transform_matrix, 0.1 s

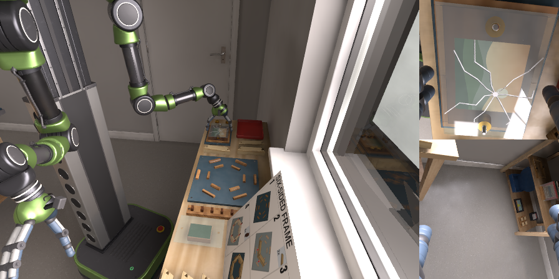R 347 -473 212, 53 -50 -68, 8 -77 63, 126, tips 0 -75 146, 12 74 147, -12 74 147. L 374 515 49, 0 0 -100, 96 28 0, 122, tips 0 70 146, 12 -68 147, -12 -69 146. Base. Camera 806 -595 722, -34 77 -53, 91 41 0
right matrix: 0.843 0.080 0.531 0.347 0.391 -0.771 -0.503 -0.473 0.369 0.632 -0.682 0.212; gripper: 0.126; thumb: 0.000 -0.075 0.146; index: 0.012 0.074 0.147; middle: -0.012 0.074 0.147
left matrix: -0.284 0.959 -0.001 0.374 0.959 0.284 -0.002 0.515 -0.001 -0.001 -1.000 0.049; gripper: 0.122; thumb: 0.000 0.070 0.146; index: 0.012 -0.068 0.147; middle: -0.012 -0.069 0.146
base: 0.000 0.000 0.000

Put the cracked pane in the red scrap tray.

right matrix: 0.843 0.081 0.531 0.347 0.390 -0.771 -0.503 -0.473 0.369 0.631 -0.682 0.212
left matrix: -0.285 0.959 0.000 0.374 0.959 0.285 0.000 0.515 0.000 0.000 -1.000 0.043; gripper: 0.121
